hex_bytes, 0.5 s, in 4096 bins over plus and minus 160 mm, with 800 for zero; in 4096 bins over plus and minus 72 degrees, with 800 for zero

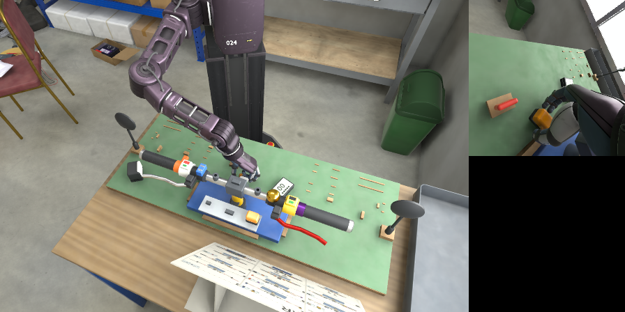R -13 838 532, -22 95 -21, 98 22 -1, 38, tips 13 14 104, 20 65 105, 5 65 105, -9 34 55, -18 32 50. Base. Camera 1725, -4 80 59, 100 5 0

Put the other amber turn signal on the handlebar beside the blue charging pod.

806802811800800800BE58018538008007AD80080079B800800800800800800800800800800
